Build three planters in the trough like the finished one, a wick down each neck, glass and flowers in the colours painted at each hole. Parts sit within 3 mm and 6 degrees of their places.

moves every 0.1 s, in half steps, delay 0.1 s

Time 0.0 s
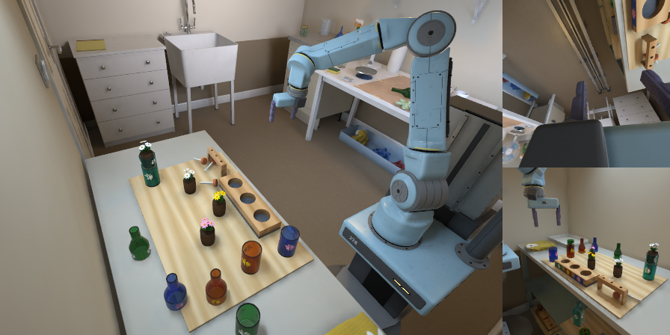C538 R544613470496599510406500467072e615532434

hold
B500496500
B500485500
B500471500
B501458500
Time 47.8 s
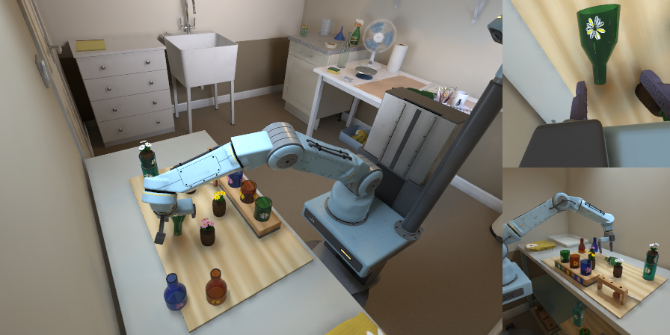C538 R446667394490595530597502525072e526593394

R492486533463502492500
R492488537463502492500
R494492534461504492500
R492494535463504492500
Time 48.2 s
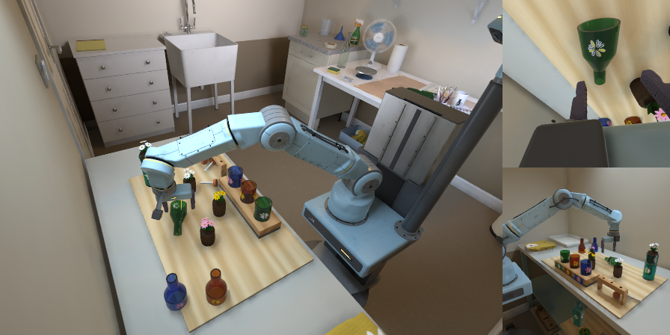C538 R444664401497600503597502522072e523589409

R492496535463502492500
R492500535463502490500
R492500537463502490500
R492502535463504492500
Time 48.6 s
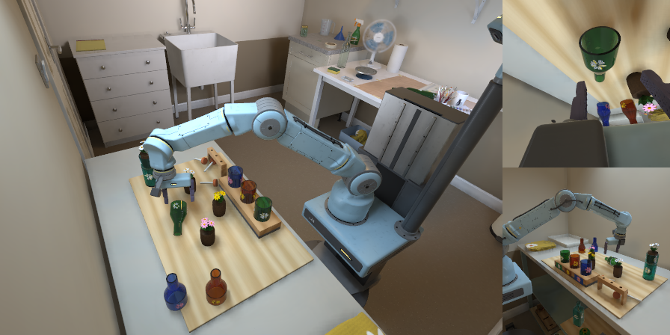C538 R442663408503597476598502520072e519591425

R492506535465504492500
R494508528470502494500
R496512524474502496500
R497514516484502497500
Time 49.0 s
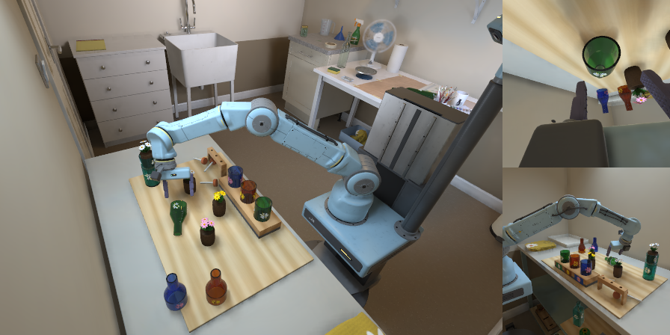C538 R441665415507588453598501517072e516597438

R497516510492500499500
R498512502496500498500
hold
hold
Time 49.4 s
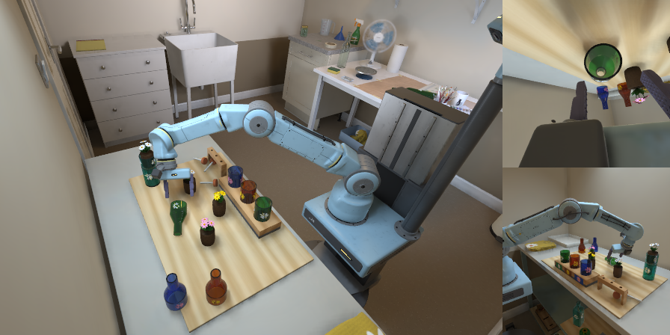C538 R440667417508585447599501517072e514601443

hold
hold
R497520488500502500500
R496540476
R500550472500502500500
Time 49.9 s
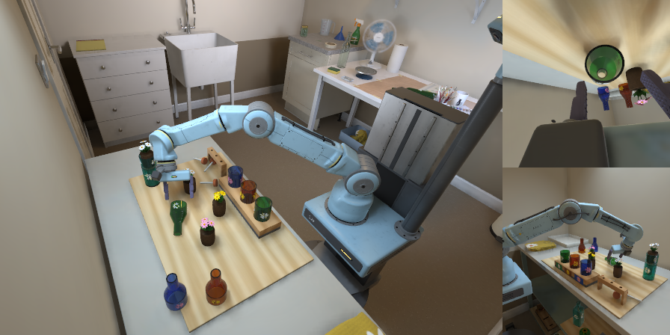C538 R440670416508585447599501516072e514602443

R506544474
R509532479
R505518488
R504508496
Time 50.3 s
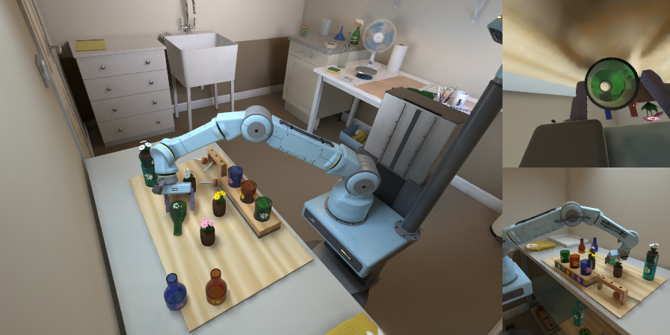C538 R441679411508584447599501515072e512604440

R502504498
hold
hold
R500500500500500500483
hold
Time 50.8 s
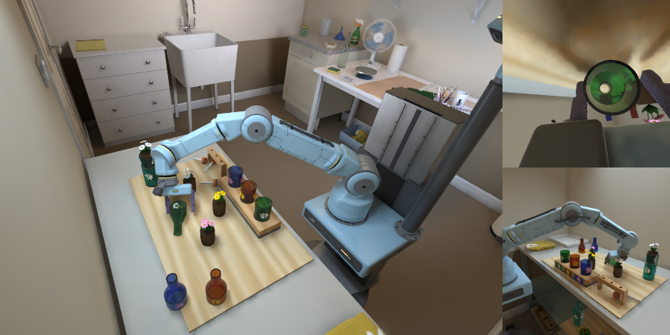C538 R441679410507584447599501515072e512604440

hold
hold
R500500500500500500496
hold
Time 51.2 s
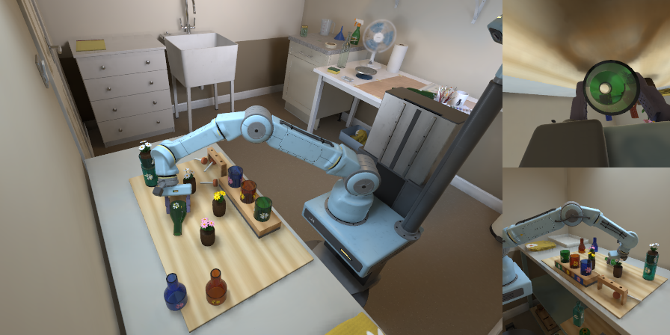C538 R441679410507584447599501515057e512604440

hold
R500482500
R500462500
R506436502508498503500
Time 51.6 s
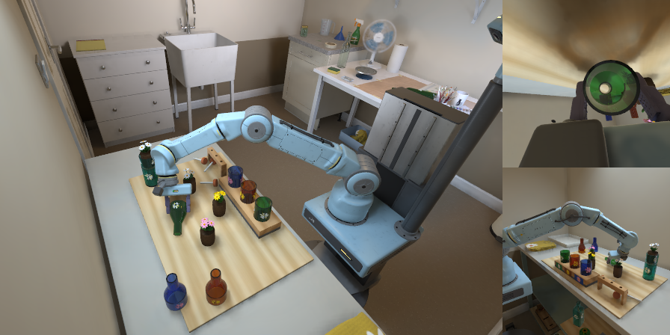C538 R441678410507585447599501515056e513604440

R514420501518494507500
R526414500527492510500e544418471
R534424500531492512500e552416467
R542430499533490512500e558418460
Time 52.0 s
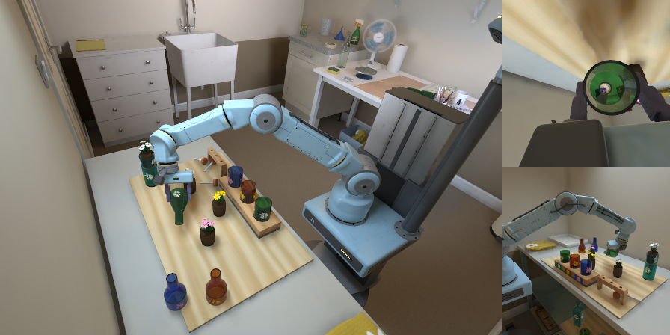C538 R445662410505591458598504519056e519591436

R550434499535490512500
R556438498535492512500
R560444498535492512500
R564448496535490512500
